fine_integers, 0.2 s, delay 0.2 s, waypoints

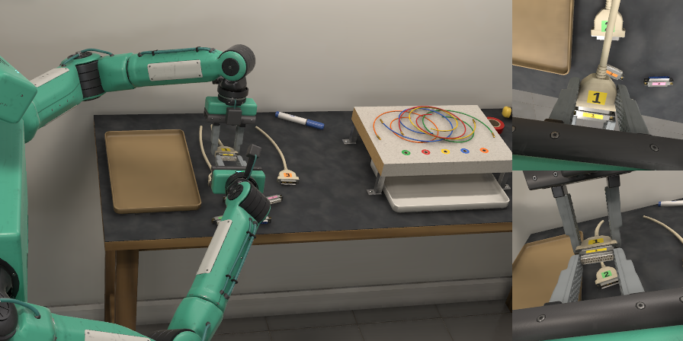R 582 361 924, 0 98 -20, 100 -1 -5, 37. L 582 408 923, -7 -22 -97, 100 0 -7, 41. Camera 209 -1153 2055, 22 77 -59, 97 -20 11
58195,36053,92445,-13859,-13130,-10720,3734,58190,40791,92328,21255,21451,-3092,4129

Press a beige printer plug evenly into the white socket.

58039,37228,92105,-13745,-13089,-10750,0,58145,39553,92568,21253,21158,-3377,3148
